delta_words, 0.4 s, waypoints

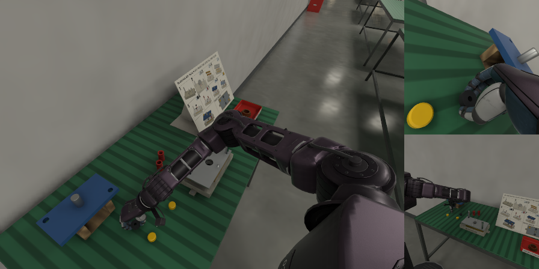R -183 674 265, 0 100 0, -98 0 -20, 22, tips 13 21 104, 20 56 105, 5 55 105, -8 34 49, -18 33 45. Base. Camera 1493, 4 69 72, 100 -5 0

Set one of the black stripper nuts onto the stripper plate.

R right 45 up 57 away 55 ccw 12 close 15t501516496i499492498m500492497r500501499l500501498
